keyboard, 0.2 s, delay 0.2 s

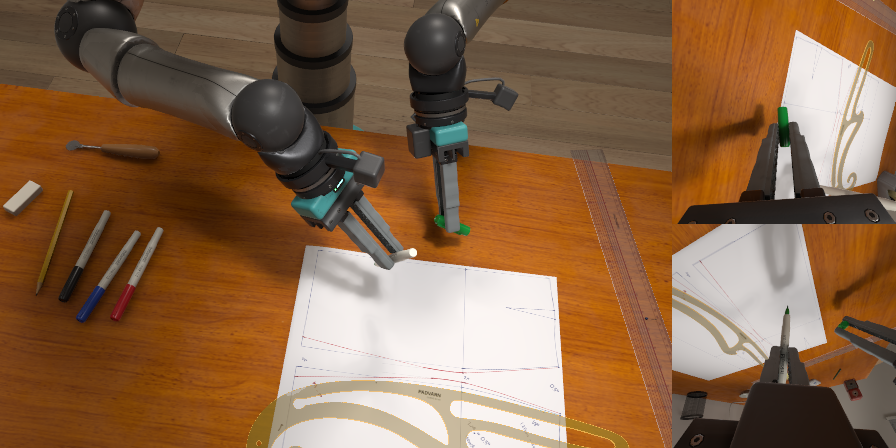R 69 648 398, 56 81 -17, 54 -20 82, 10. L 159 706 486, 16 86 -49, 17 -51 -84, 13. Camera 775, 1 83 56, 100 -1 0

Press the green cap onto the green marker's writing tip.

R> d8 f1 w2 i9 e11 l3 x10 L> d14 r6 s3 k1 q15 j13 x13
